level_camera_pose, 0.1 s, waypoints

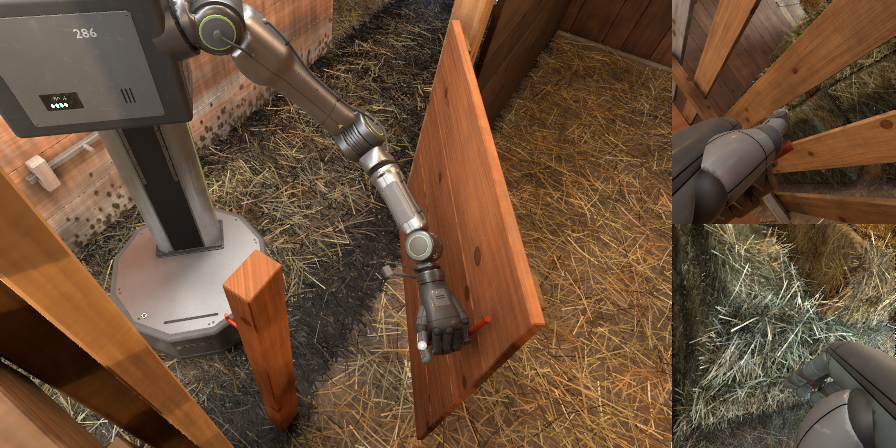R -818 421 205, 0 100 0, 20 1 -98, 114, tips 18 -13 147, 25 124 148, 5 125 149, -15 125 145, -33 123 122. L 264 967 346, 8 85 -53, -19 53 82, 0, tips 65 -119 93, 27 -60 76, 6 -58 74, -14 -57 73, -34 -55 82. Camera 1710, 3 81 59, 100 -4 0
R295605301500600500520501402114t500500500i500500500m500500500r500500500l500500500 L566742337508585447481553582000t500500500i500500500m500500500r500500500l500500500

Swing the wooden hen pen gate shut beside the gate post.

R295605302500600500520500402114 L535739344503577436493564577000i500500497m500499498r500499499l499501499
